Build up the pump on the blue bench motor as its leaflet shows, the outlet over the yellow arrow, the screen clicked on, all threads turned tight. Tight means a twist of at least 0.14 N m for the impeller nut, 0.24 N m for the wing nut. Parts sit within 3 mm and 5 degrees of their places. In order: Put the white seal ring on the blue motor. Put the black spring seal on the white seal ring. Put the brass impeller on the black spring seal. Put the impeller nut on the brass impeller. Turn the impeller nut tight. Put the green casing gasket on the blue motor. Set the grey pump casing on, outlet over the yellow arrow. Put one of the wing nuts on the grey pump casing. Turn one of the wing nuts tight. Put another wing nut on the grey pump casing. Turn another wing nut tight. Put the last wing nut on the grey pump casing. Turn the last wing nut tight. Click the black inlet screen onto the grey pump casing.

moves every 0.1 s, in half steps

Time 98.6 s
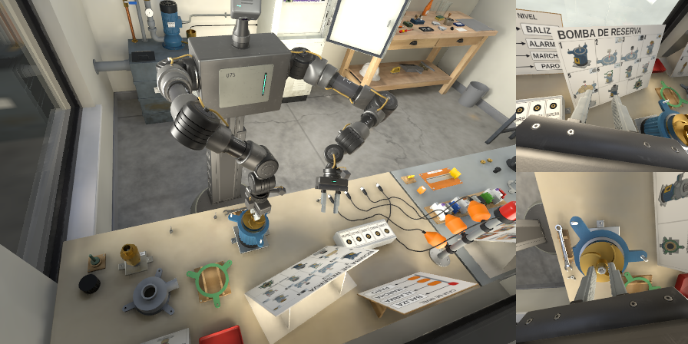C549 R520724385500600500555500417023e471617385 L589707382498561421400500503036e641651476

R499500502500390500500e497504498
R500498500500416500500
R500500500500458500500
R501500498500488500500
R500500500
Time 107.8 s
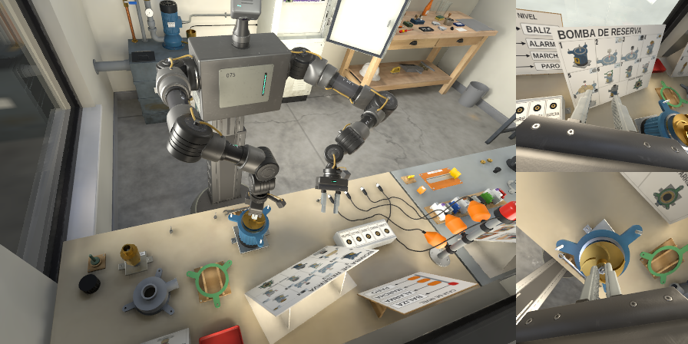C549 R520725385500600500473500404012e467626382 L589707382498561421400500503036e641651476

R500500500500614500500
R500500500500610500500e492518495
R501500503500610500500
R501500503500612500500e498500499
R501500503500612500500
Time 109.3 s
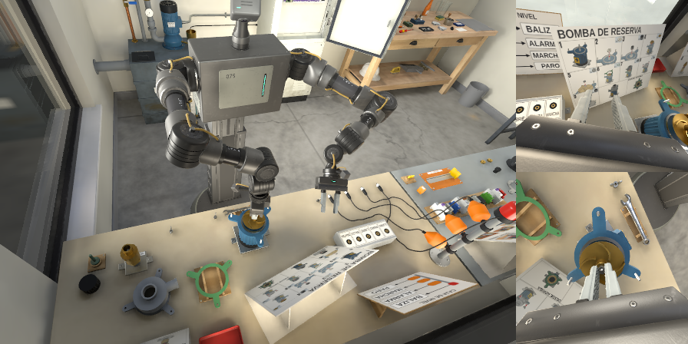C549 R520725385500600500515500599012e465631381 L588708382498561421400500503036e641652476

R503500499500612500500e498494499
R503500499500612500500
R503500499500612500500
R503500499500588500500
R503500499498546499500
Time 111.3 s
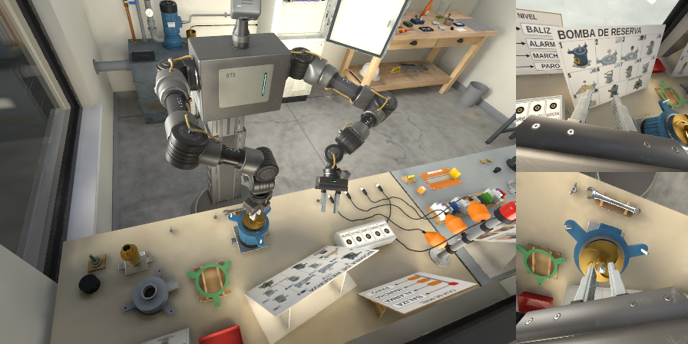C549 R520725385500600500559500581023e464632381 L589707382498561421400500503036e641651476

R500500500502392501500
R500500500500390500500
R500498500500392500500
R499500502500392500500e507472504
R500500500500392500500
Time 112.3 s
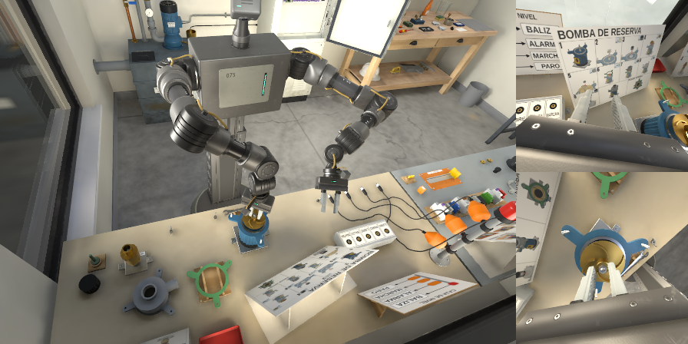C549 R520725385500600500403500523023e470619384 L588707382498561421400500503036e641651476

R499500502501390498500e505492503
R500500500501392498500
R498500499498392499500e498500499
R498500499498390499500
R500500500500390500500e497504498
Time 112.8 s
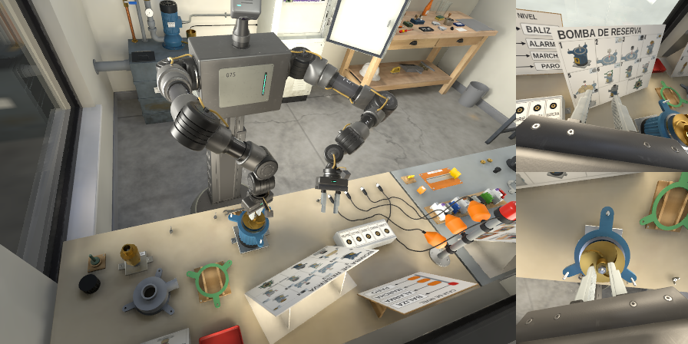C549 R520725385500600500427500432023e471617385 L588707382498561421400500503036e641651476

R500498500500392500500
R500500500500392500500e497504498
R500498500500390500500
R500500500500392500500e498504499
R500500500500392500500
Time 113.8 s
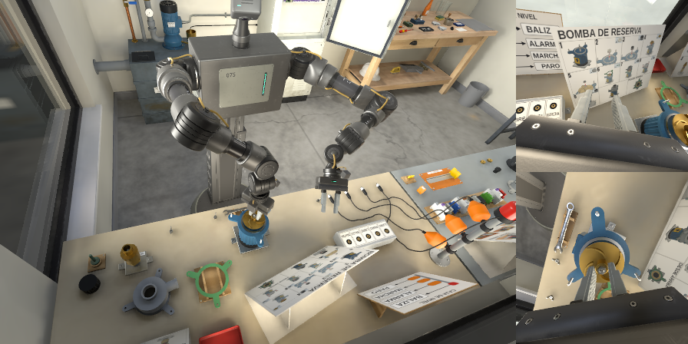C549 R520725385500600500585500448023e471618385 L589707382498561421400500503036e641651476

R500498500500488500500
hold
R500500500500500500477
hold
hold
hold
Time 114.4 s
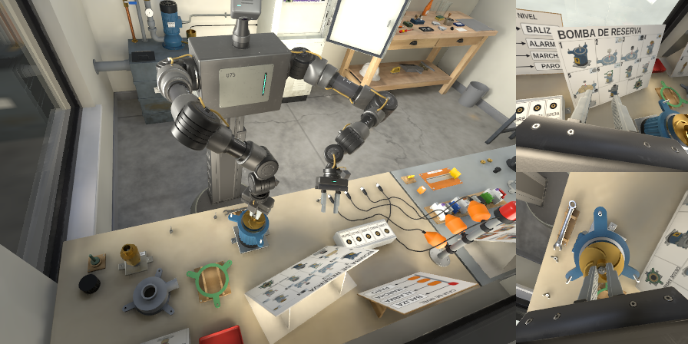C549 R520725385500600500586500449013e471617385 L589707382498561421400500503036e641651476

hold
hold
R500500500500524500500
R500500500500564500500
R500500500500594500500
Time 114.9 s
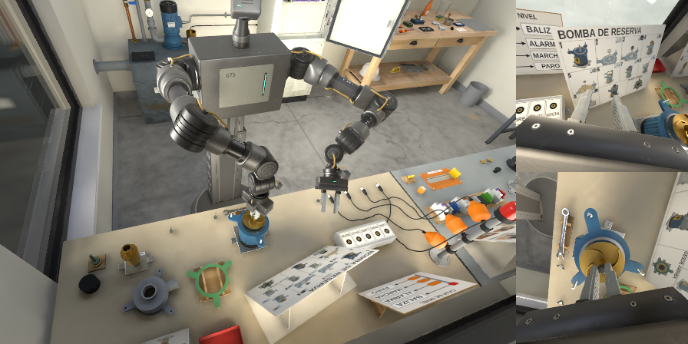C549 R520725385500600500568500426012e470619384 L589707382498561421400500503036e641651476

R500500500500604500500
R500500500500606500500
R500500500500606500500
R500500500500606500500
R500500500500606500500
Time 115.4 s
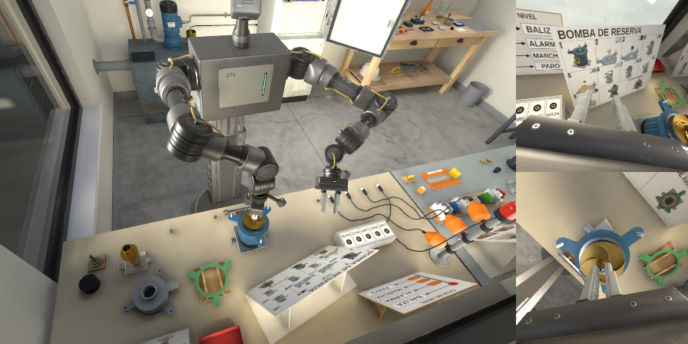C549 R520725385500600500479500402012e467626382 L589707382498561421400500503036e641651476

R500500500500606500500
R500500500500608500500e493518496
R502500501500608500500
R502500501500606500500
R502500501500606500500e497504498
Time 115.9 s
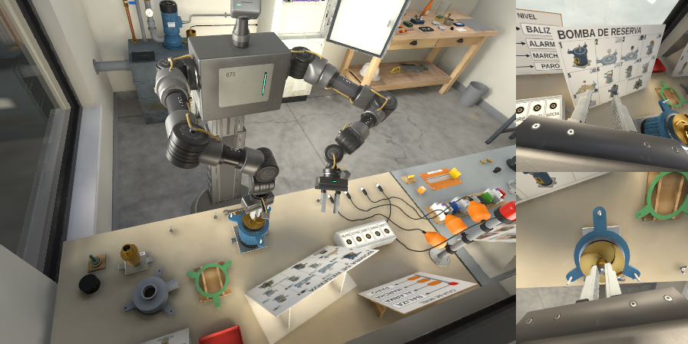C549 R520725384500600500408500461012e465631381 L588708382498561421400500503036e641651476

R502500501500606500500
R502500501500594500500e498498499
R502500501500578500500e498488499
R502500501500558500500
R502500501500542500500
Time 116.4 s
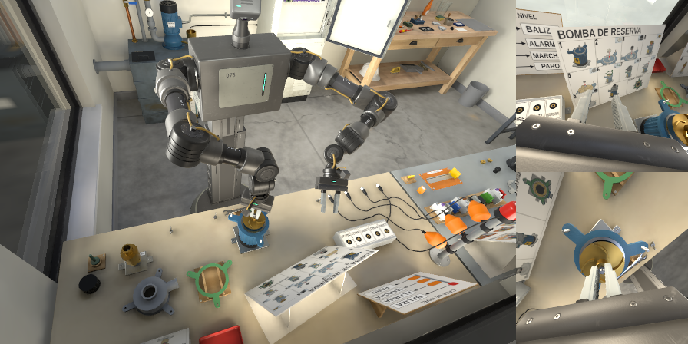C549 R520725384500600500405500531012e465630381 L588707382498561421400500503036e641651476

R502500501500526500500
hold
hold
hold
R502500501501502498511
hold
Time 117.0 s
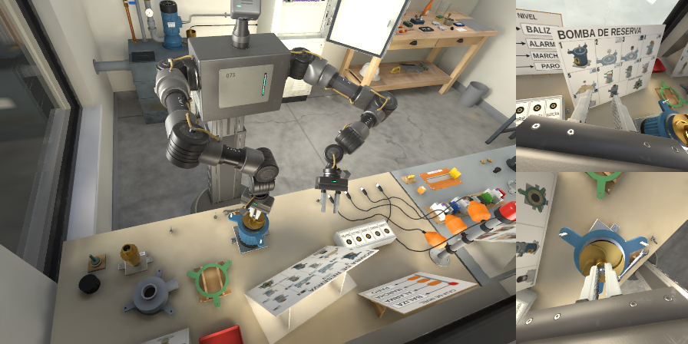C549 R520725385500600500407500538012e465631381 L588707382498561421400500503036e641651476

hold
hold
hold
hold
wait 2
R500482500
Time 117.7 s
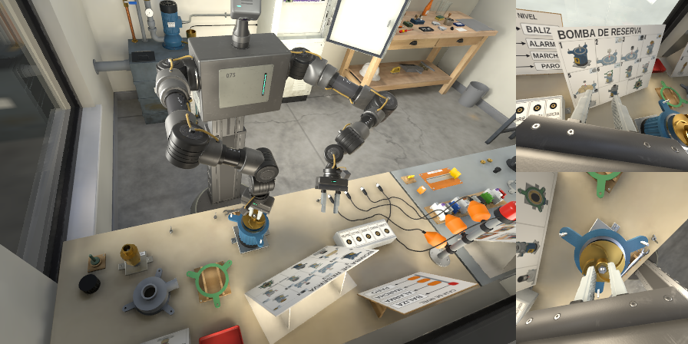C549 R520725385500600501408500538023e465631381 L588707382498561421400500503036e641651476

R498464499498498499500
R489458491497492498500
R476468485494486498503
R463476472490476496500
R454486464490468494507
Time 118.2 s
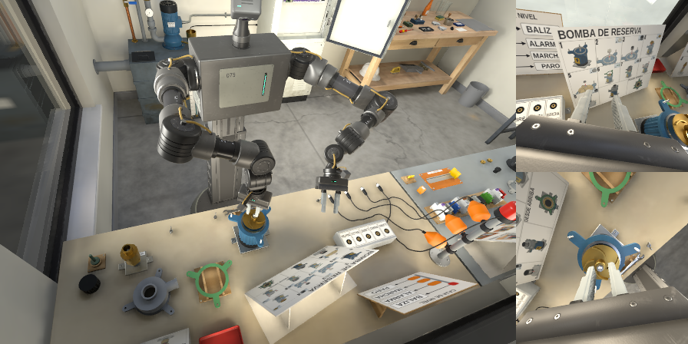C549 R516717381502600496404503529026e458625380 L589707382498561421400500503036e641651476

R448494458488464493500
R448502458487464494505e433488491
R450506459487464494500
R451508462488466493505
R451512462486464491500
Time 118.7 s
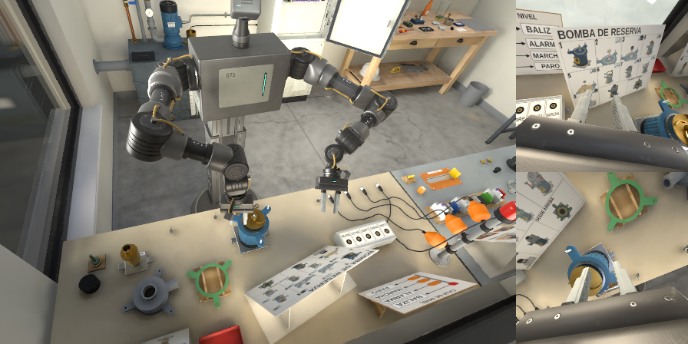C549 R503717371511599487401511496040e440623377 L589707382498561421400500503036e641651476

R451516462485464493504
R451520462485464493500
R452522463488464493505
R454524464488464493500
R456524465485464493503e430520510
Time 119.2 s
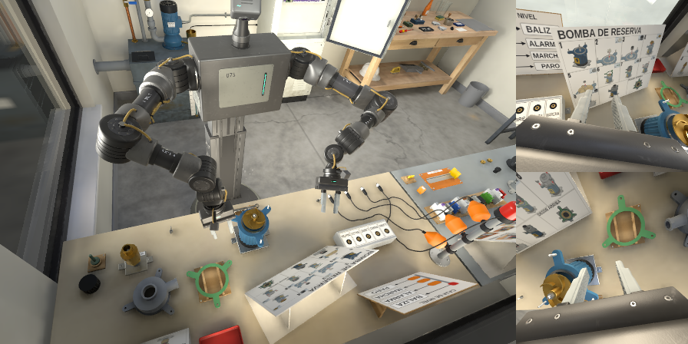C549 R490722361523596481408514463049e420628378 L588707382498561421400500503036e641651476

R458528466485464493500e432518514
R458530466486464491500
R456532468488464493500
R459532467487464494500
R460536470485464493500
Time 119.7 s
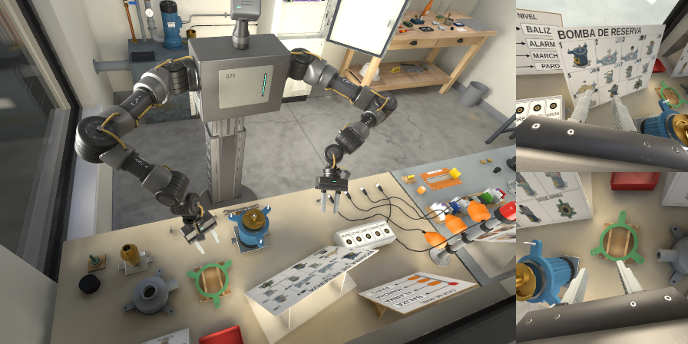C549 R479730352535591480426513434052e404634382 L588707382498561421400500503036e641652476

R462538471486464491500
R462540471486464491500
R465540473485464493500
R464542475485464493500e478538512
R466544476488464493500e483540513
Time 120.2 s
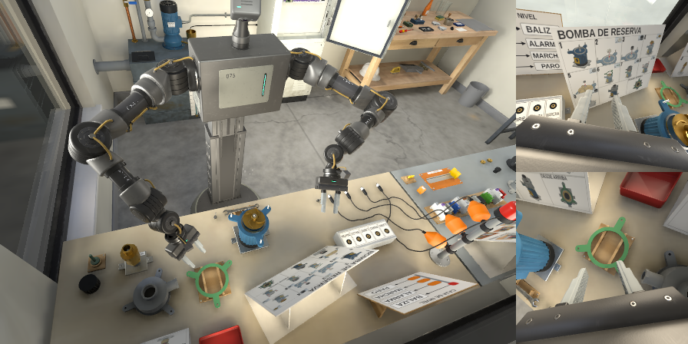C549 R469741345547586482453508412052e395643386 L588707382498561421400500503036e641651476

R467546477486464491500
R471548479485464493500
R477538483489472495500
R484528488493480496500
R492514495497490498500
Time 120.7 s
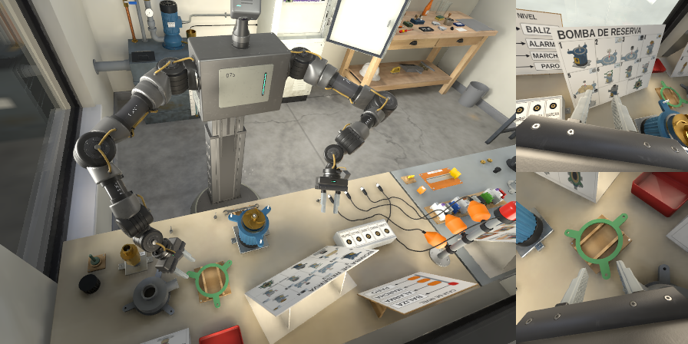C549 R463752340556582488479501402052e396651387 L588707382498561421400500503036e641651476

R498504499498496499500
hold
hold
R509524501500502500490
R517546499499502502486
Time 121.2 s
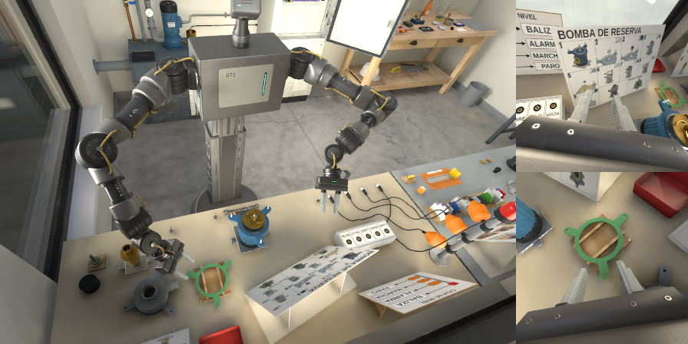C549 R463754340557582489480500402052e397653387 L588707382498561421400500503036e641651476

R519552500
R513542499500502500500
R507532500
R502522501
R499512502
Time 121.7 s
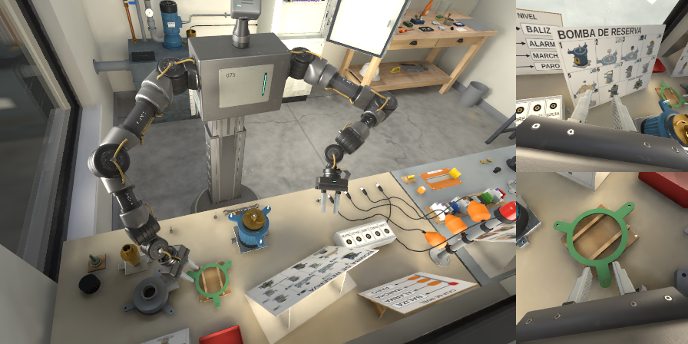C549 R466764340556582488479500402038e403661386 L589707382498561421400500503036e641651476

hold
hold
R500500500500500500462
hold
hold
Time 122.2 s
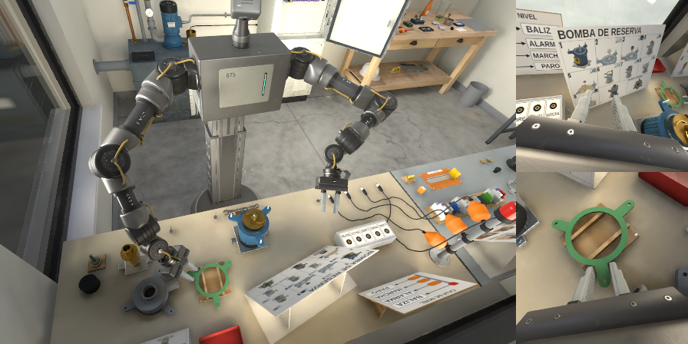C549 R466765339556582488479500402022e403662386 L588707382498561421400500503036e641651476

hold
hold
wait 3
R504472500
R509442501
R522416499
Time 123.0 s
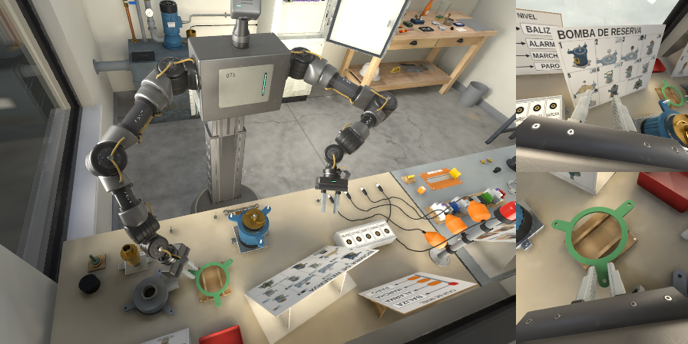C549 R467759339556582488479500402021e401657386 L588707381498561421400500503036e641651476

R535406505
R549400509
R555406518e500434493
R562412530e504442493
R563420542e506452494
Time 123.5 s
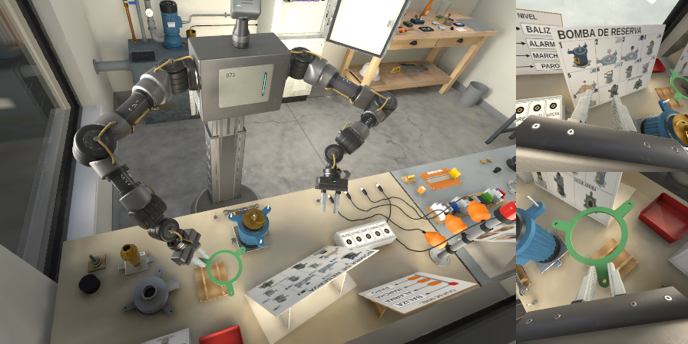C549 R479735343556582487479500402021e399642384 L589708382498561421400500503036e641651476

R560426555
R557432567
R552440578
R548448585
R543460593
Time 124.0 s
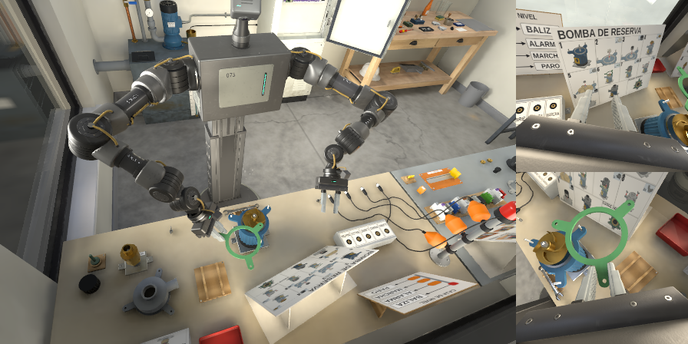C549 R493718361556582487479499402021e400633383 L588707382498561421400500503036e641651476

R537472599e520480494
R533486601
R529502601
R523518576
R516528550
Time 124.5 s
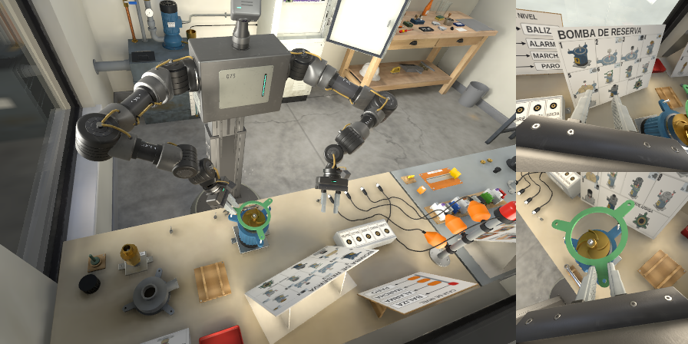C549 R501716385556582487479499402021e407632381 L589707382498561421400500503036e641652476

R508520524
R502508508
hold
hold
R498518499
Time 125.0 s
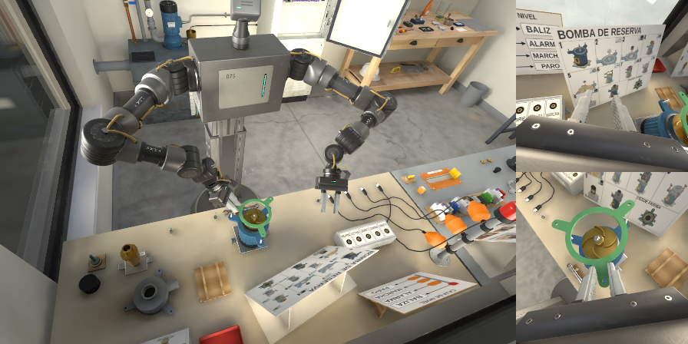C549 R502719388556582488479500402021e409634380 L588707382498561421400500503036e641652476

R498538499
R498550499
R498550499
R498544499
R500536500
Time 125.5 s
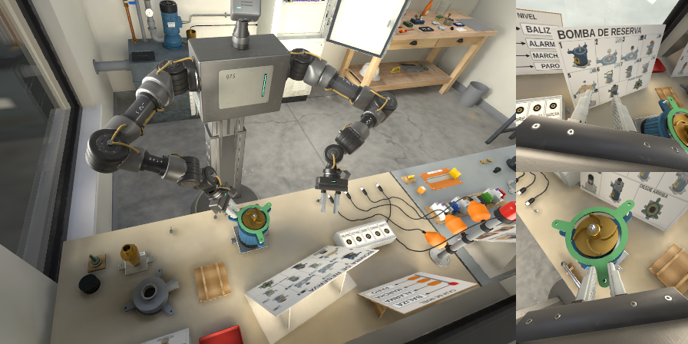C549 R502730388556582488479500402021e409644381 L588707382498561421400500503036e641652476

R501530503
R499526502
R498516499
R500506500
hold
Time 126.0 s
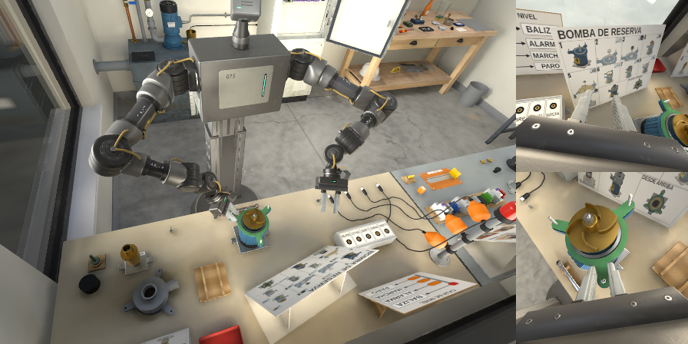C549 R502736388556582488479500402021e409648381 L588707382498561421400500503036e641652476

hold
hold
hold
R500500500500500500513
hold
hold
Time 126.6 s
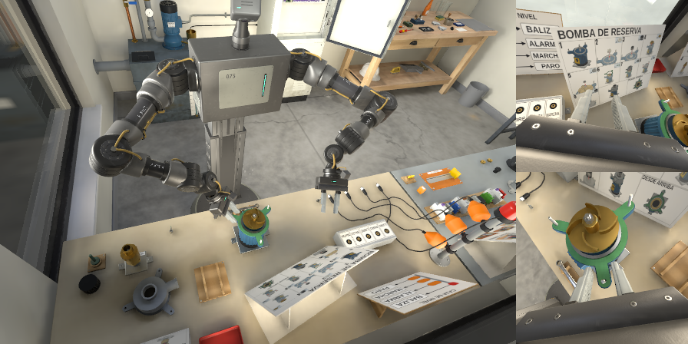C549 R502736388556582488479500402034e409648381 L588707382498561421400500503036e641652476

hold
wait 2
R494482501e498480499
R491464499500502500500
R492450495498506499500
R491450485497514498506
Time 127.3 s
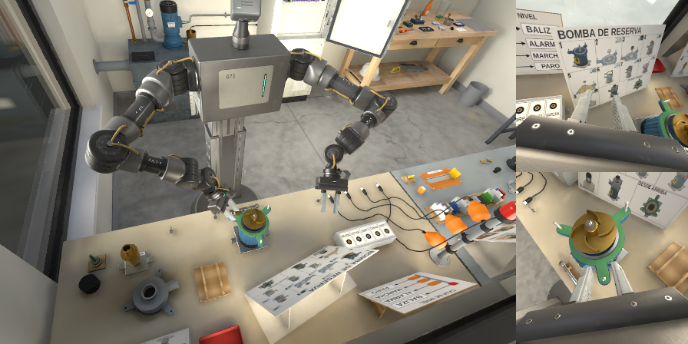C549 R501730388556582486477500403034e408643381 L589707382498561421400500503036e641652476

R484454462495526497500
R475464439493534496514
R466480426493536496500
R461494423492536497508
R457502423490538496500e477502509
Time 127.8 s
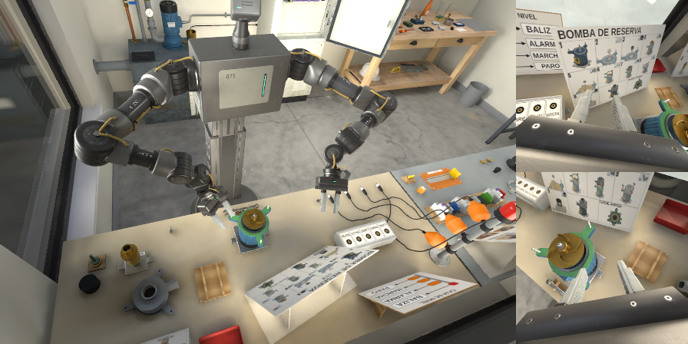C549 R494722373552579467451495413056e401639383 L588707382498561421400500503036e641652476

R457506426492538495509
R453510428492538495500
R451512431492538495508
R447516431490540496500
R447518434493538496508e492512505
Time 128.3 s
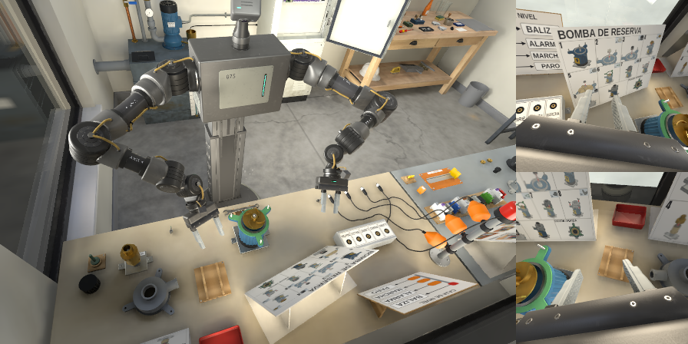C549 R481725354540573444424492436073e396643386 L588707382498561421400500503036e641652476

R445518437493538496500
R441518439490538496500
R439518443490538496500
R435518445492538495500
R432518450492538495500
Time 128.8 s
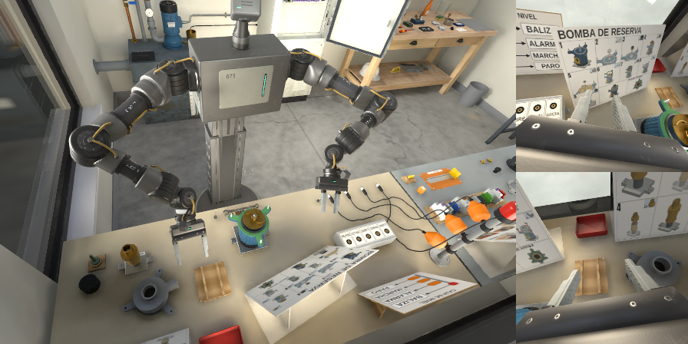C549 R466729338521568429406493465081e394647387 L589707382498561421400500503036e641652476

R430520453492538495500e498514503
R430520458493538496500
R429520462492538497500
R426522467492538497500
R424526471492538495500
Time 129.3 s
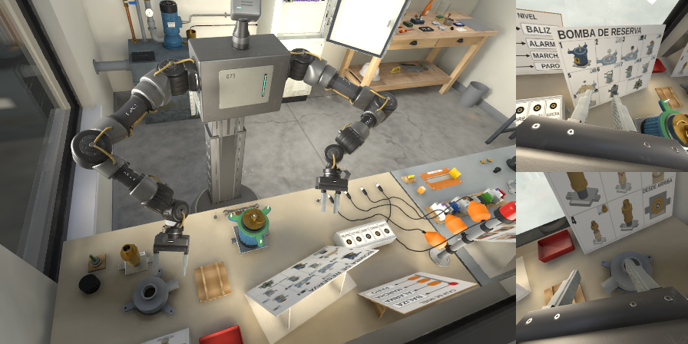C549 R447735327497562422400495500081e393652388 L589707382498561421400500503036e641652476

R424530474492538495500
R430534477492536497500
R446532480494530498500
R466528486495522497500
R485514493497512498500
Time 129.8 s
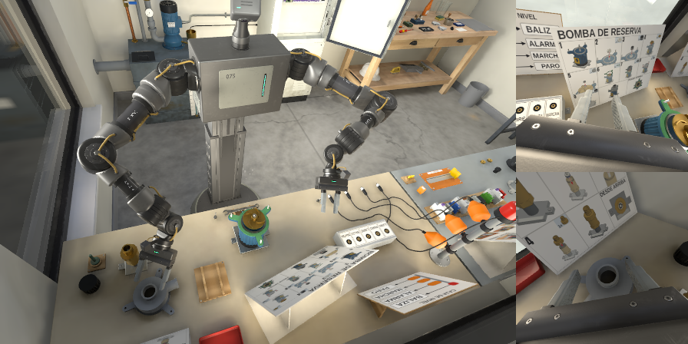C549 R432743322477558422404500528081e394660389 L588707382498561421400500503036e641652476

hold
hold
hold
R496524491500500500491
R496548481500500500487
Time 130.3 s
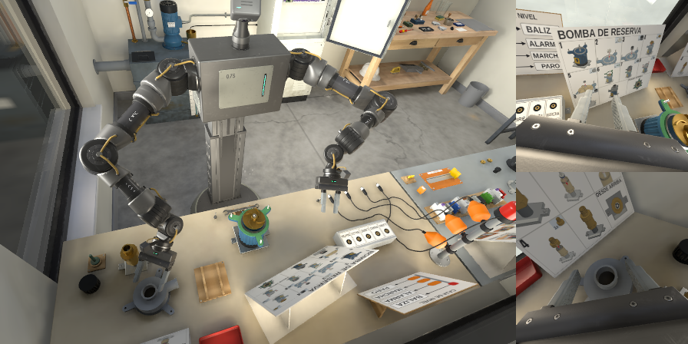C549 R431745321475557422405500530081e395662389 L588707382498561421400500503036e641652476

R496554481
R496546488
R498532496
R500522500
R502512501
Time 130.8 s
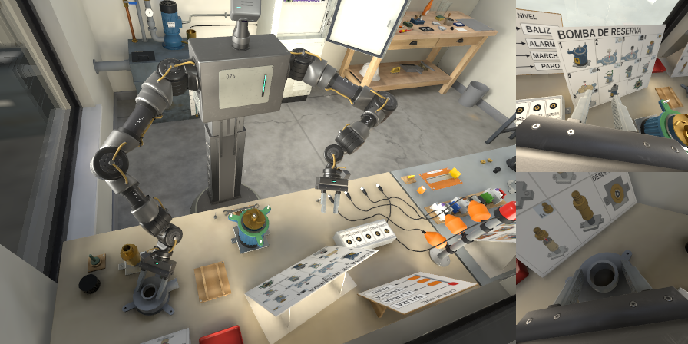C549 R430756318475557422405500530068e401667388 L588707382498561421400500503036e641652476

hold
hold
R500498500500500500460
R500498500500500500460
R499498502500500500460
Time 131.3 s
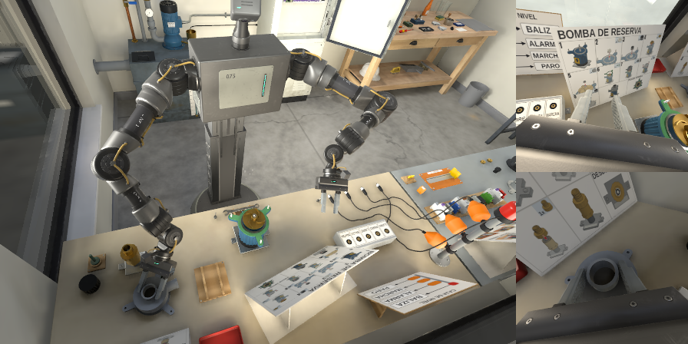C549 R430757318475557422405500530052e401667388 L588707382498561421400500503036e641652476

R500500500500500500460
R500500500500500500490
R500500500500500500490
R500500500500500500490
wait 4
R513476501500496500500e499482494
R533452504500492500500
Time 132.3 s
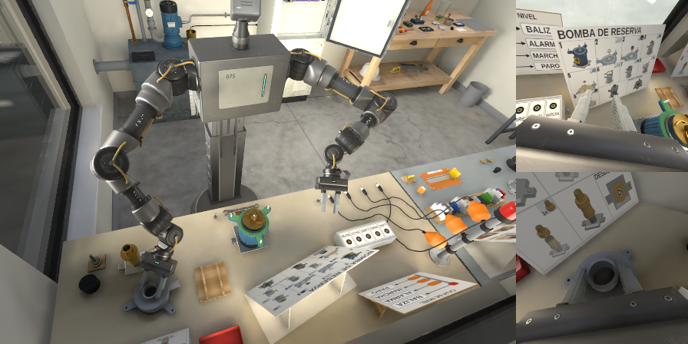C549 R432754318477557421404500528052e401666388 L588708381498561421400500503036e641652476

R558430506500482500500
R579420514500472500500
R587418520498466499500
R588422525498464499500
R587428531500464500500
